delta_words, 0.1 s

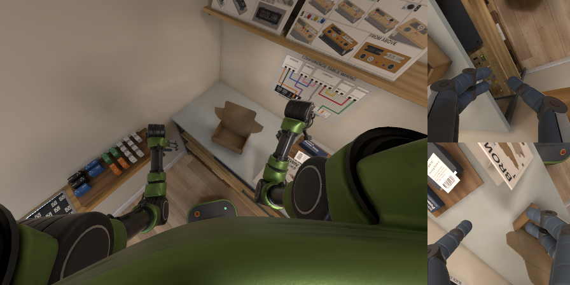R 378 625 364, 0 100 0, -97 1 -25, 75, tips 0 -47 145, 12 45 146, -12 46 146. L -256 807 381, 35 92 15, -91 38 -19, 23, tips 0 21 146, 12 -19 147, -12 -20 147. Base. Camera 965, 0 88 47, 100 0 0

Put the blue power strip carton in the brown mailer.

R away 1 tipaway 0 open 1t500500500i500500500m500500500 L away 1 tipaway 0 open 1t500500500i500500500m500500500 B463457564
